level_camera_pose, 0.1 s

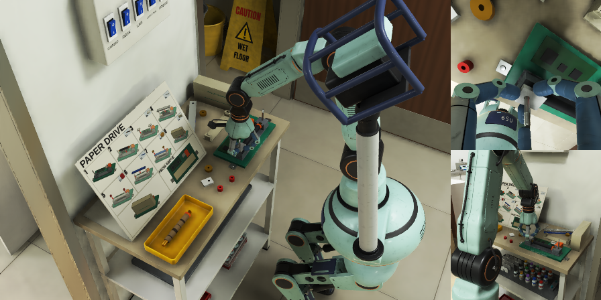R 42 1226 1172, 0 100 0, 49 0 87, 23, tips 0 -17 131, 19 8 133, -19 8 133. Base. Camera 1272, 0 72 69, 100 0 0
R510806543500600500549500587023t500500500i500500500m500500500 B500500500

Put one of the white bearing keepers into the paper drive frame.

R510808543500600500549500587009t500502499i488498494m512499494
